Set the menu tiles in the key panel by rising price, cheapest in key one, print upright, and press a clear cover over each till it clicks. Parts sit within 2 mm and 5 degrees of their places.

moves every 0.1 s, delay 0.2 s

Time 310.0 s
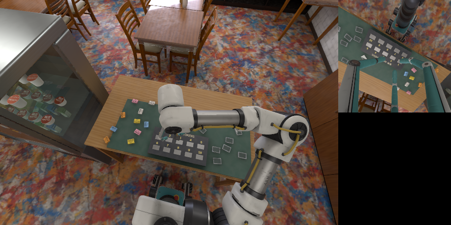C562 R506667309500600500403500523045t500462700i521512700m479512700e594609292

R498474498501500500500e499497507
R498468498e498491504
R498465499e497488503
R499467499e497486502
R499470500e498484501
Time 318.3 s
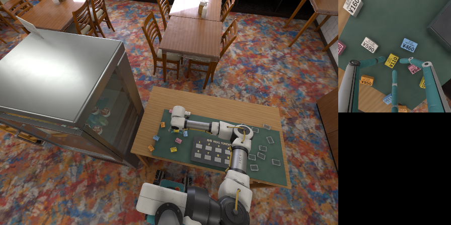C562 R519774355500600500492500400045t500462700i521512700m479512700e597685311

R499505499500500500500
hold
hold
hold
hold
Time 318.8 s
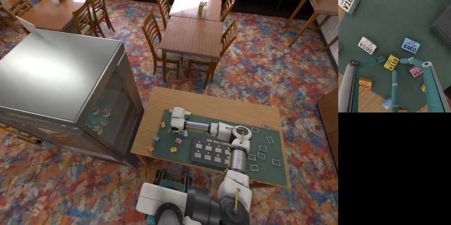C562 R519777355500600500492500400045t500462700i521512700m479512700e597686310

Rt500506500i495497500m504497500
hold
Rt500506500i495497500m505497500
Rt500506500i496498500m505498500
Rt500506500
Rt500507499i496497499m504497499
Rt500509498i495495498m504495498
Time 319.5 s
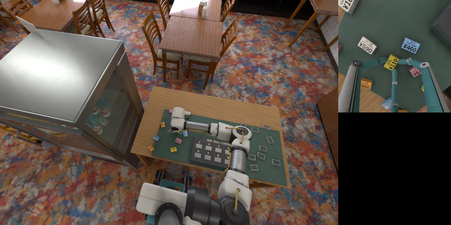C562 R519777355500600500492500400032t500469700i515509700m485510700e597687310

Ri494494498m505494498
Ri495493498m505493498
Ri496492498m504492498
Ri496492498m504492498
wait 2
R499491499
R499482499
R500470499
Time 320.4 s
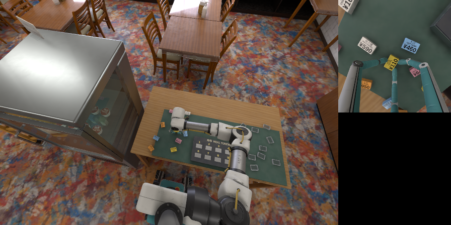C562 R519777355500600500492500400029t500470700i514508700m486508700e597686310

R502462497
R505465495
R507474494
R505485495
hold
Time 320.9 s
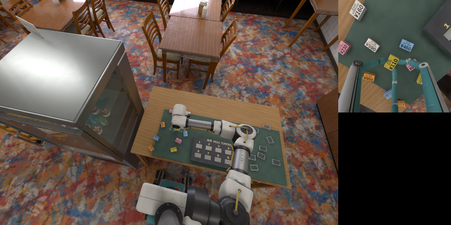C562 R520766354500600500492500400029t500470700i514508700m486508700e599681311

hold
hold
hold
R503496495
R509494491500501500500
R520494482500502500500
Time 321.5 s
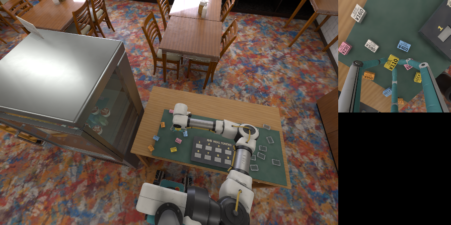C562 R521763353500600500492500400029t500470700i514508700m486508700e601680310

R530496474500503500500e534495479
R537498468500504500500
R539498466500504500500
R538499467500504500500
R539499467499505500500
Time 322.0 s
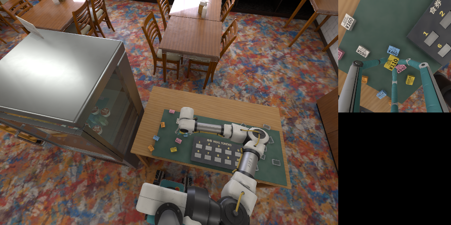C562 R533762344500600500488500401029t500470700i514508700m486508700e614678302

R541500464499505499500
R544500462499505499500
R543502463500505499500
R538503466500504500500
R530506473500503500500
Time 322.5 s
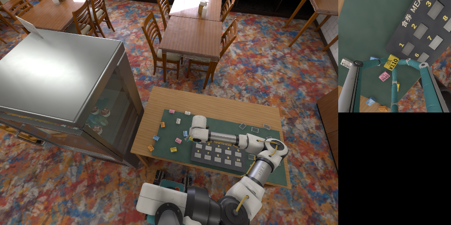C562 R550762330500600500481500402029t500470700i514508700m486508700e629677286

R522507480
R513509488
R506508493
R502506497
R500503499
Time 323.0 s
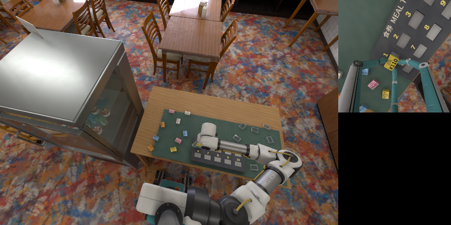C561 R558765323500600500478500402029t500470700i514508700m486508700e636677277

hold
hold
hold
R499503500497501503500
R500507501494501506500
R501510502494501506500
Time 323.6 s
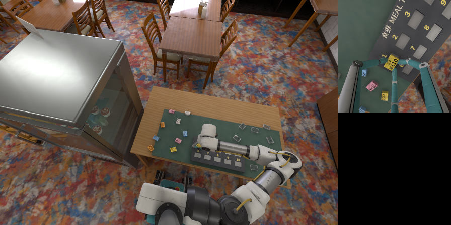C562 R559766322499600499478499402029t500470700i514508700m486508700e636678276

R500509501
R501506500
R501503501500500500500
R500501500502500496500
R498501499504500494500e496500506
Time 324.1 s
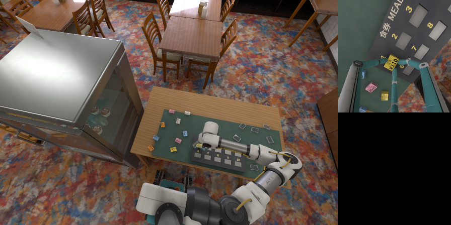C562 R559770322494600494478493403029t500470700i514508700m486508700e636679275

R496502498504499494500
R497502498503500496500
R498501498502500498500
hold
hold
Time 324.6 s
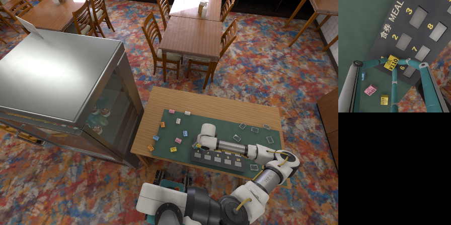C562 R559771323500600498478498403029t500470700i514508700m486508700e635679277

hold
Rt500494500i504502500m496502500
Ri503502499m497502499
Rt500494500
Rt500494500i505503500m496503500
Rt500495500i503502501m496502501
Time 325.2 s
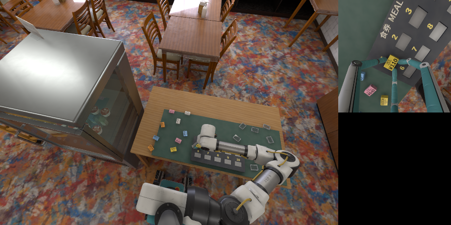C562 R559771322500600499478499403035t500465700i516509700m484509700e635679277

Rt500495500m498501501
Rt500499500
Rt500501500
Rt500502500
hold
Rt500501500
hold
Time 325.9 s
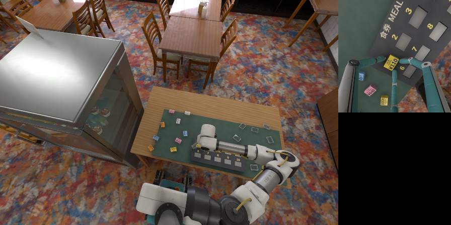C562 R559771322500600499478499403045t500460700i520512700m480512700e635679277

hold
R498492499
R496484499
R483477499500501499500
R467475499500503498500t500501500i501500500m499500500
R448479500500507497500
R434485500499511496500i501500499
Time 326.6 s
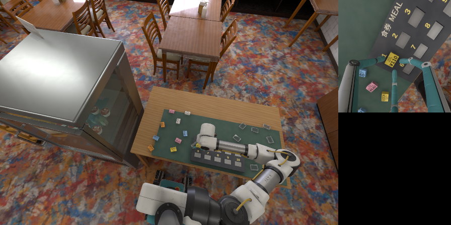C561 R555765322501600499476499403044t500461700i520512700m480511700e633678280

R427491499499514495500m499501499
R424495498500515494500
R424497498500516494500
R423498498501516494500t500501499
R424499498501517494500
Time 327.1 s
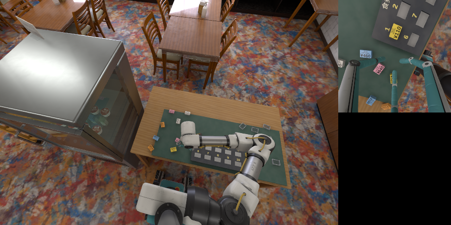C562 R531762322507600497462500408045t500461700i521512699m479512699e617682298

R423499498501517494500e421509536
R424499498501516494500e419504531
R423499498502516494500e418490529
R424499498502516494500e417488523
R425500498502516494500
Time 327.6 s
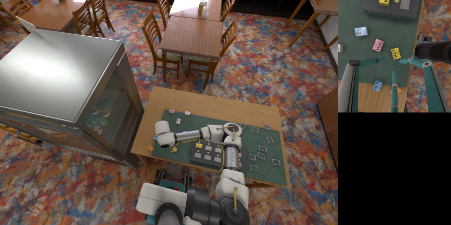C562 R502762322515599496442505419045t500462699i521512699m479512699e586687315

R428504498502515495500
R434510498502513495500
R446516498502510497500
R458521498502507498500
R473522499
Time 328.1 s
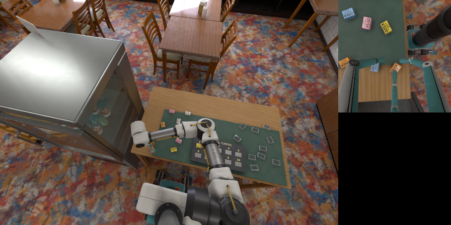C562 R475764321522597494427512433045t500462699i521512699m479512699e553685321

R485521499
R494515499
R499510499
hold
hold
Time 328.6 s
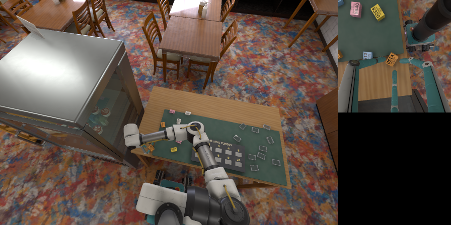C562 R466772321523597494424514436045t500462699i521512699m479512699e541690318

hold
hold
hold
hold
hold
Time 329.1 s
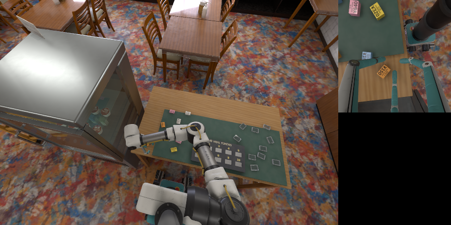C562 R467773321523597494424514436045t500462699i521512699m479512699e541690318

hold
R497495503
R495492506501501502500
R492492512502504505500
R491495516504506509500
R491497519504508511500
